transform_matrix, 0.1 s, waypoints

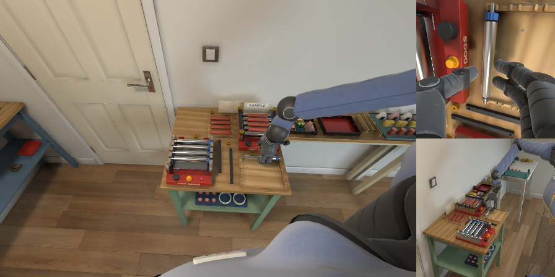R 553 -467 72, 25 -11 -96, -89 36 -27, 24, tips 0 -24 177, 15 23 178, -15 23 178. Base. Head -19 51. Camera 127 -34 868, 59 -20 -78, -33 -94 0
matrix: -0.377 -0.893 0.245 0.553 -0.926 0.361 -0.108 -0.467 0.008 -0.268 -0.963 0.072; gripper: 0.024; thumb: 0.000 -0.024 0.177; index: 0.015 0.023 0.178; middle: -0.015 0.023 0.178
base: 0.000 0.000 0.000
head: -0.333 0.887

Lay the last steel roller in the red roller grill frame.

matrix: -0.378 -0.892 0.249 0.553 -0.926 0.363 -0.108 -0.467 0.006 -0.271 -0.962 0.065; gripper: 0.023; middle: -0.015 0.022 0.178
head: -0.326 0.884
